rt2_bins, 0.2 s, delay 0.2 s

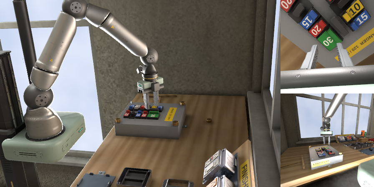R 445 241 125, -1 -1 -100, 64 77 -1, 39. Camera 779 -1079 703, -26 90 -36, 97 25 -7

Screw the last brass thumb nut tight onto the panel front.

0 167 145 120 129 127 206 165
